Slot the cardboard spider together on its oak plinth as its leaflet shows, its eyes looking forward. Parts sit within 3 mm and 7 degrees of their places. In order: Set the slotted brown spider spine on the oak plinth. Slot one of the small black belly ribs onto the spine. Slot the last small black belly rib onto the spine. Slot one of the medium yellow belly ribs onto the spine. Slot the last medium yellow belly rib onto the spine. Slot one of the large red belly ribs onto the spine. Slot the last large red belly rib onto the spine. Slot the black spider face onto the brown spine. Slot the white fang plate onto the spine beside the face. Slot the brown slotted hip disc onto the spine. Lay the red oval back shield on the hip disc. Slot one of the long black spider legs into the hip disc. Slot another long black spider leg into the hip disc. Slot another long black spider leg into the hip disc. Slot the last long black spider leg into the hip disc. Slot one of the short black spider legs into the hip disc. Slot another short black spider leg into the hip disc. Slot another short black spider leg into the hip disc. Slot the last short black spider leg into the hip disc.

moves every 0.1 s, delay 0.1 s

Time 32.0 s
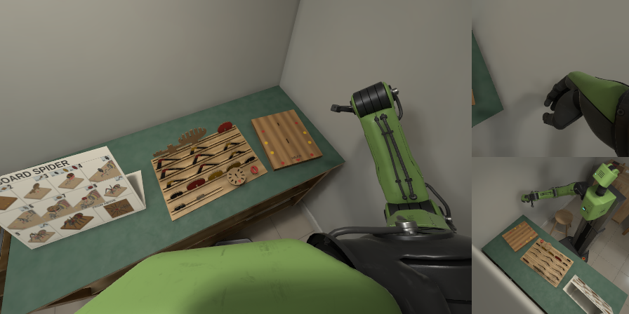C560 R612622343538590479562492578012t516535623i523561625m506561624r490541565e598607269 E494560

B498500533
R498500501 B497500544
R498500501500499500500 B496500553
B495500562
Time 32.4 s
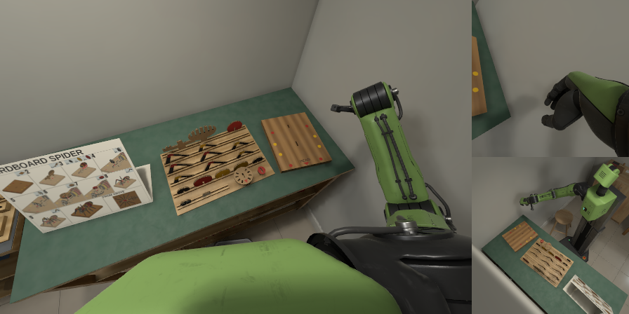C560 R611622343538590479562492578020t515529624i523564626m506564626r490541566e598607269 E494560

R499499500 B495500569
B495500574
B494500577
B494500578
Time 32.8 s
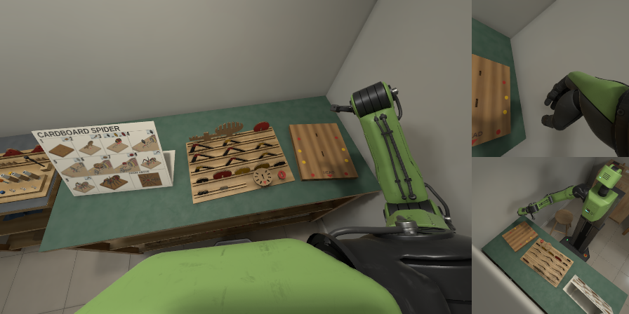C560 R611621344538590480562492578020t515529624i523564626m506564626r490541566e598607269 E494560

B494500577
B494500573
B495500568
B496500562
